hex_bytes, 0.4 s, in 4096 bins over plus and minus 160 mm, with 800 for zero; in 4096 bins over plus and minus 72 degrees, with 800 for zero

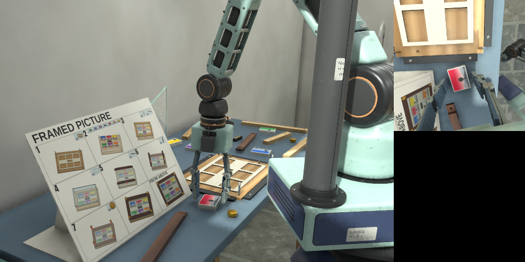R 45 481 1038, -1 100 -1, 96 0 -29, 63. Base. Camera 516, 1 29 96, 100 -2 0

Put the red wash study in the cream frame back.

8027FF8578008008008BD800800800
